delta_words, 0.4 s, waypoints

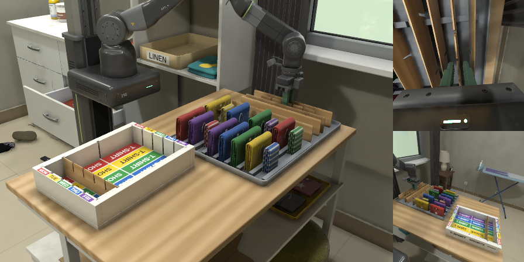R 337 585 1361, 0 100 0, 66 0 75, 18. Base. Camera 638, 0 45 89, 100 -1 0

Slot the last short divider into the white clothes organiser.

R right 0 tipaway 0 close 18 B500500500
